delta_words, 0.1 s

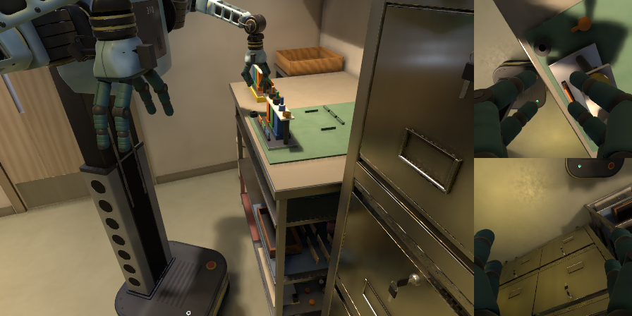R -173 193 441, 0 100 0, 31 0 95, 112, tips 19 -66 131, 19 66 131, -19 66 131, -19 -66 131. L 59 370 1198, 0 100 -1, 94 0 -33, 32, tips 18 24 131, 19 -24 131, -19 -24 131, -19 24 131. Base. Camera 1402, -3 52 85, 100 6 0

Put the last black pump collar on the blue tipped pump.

R left 1 tipaway 0 L left 12 down 46 away 26 ccw 26t500501500i500500500m500500500r500500500 B500500500
